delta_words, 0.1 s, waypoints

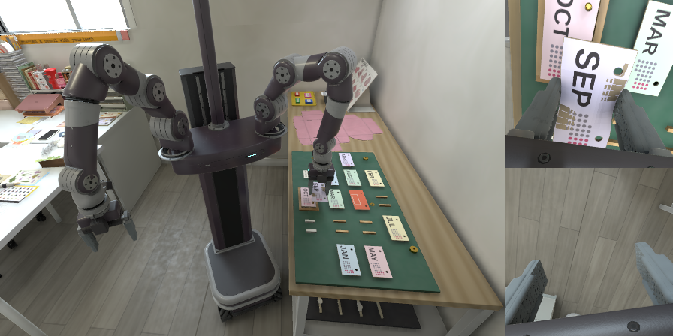R -426 587 476, 0 100 0, 94 0 33, 94. L 232 722 799, 0 100 -1, 99 0 -10, 56. Base. Camera 1621, -3 59 80, 100 5 0

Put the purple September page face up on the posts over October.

R right 0 tipaway 0 L left 27 down 7 away 44 tipaway 1 open 3 B500500499
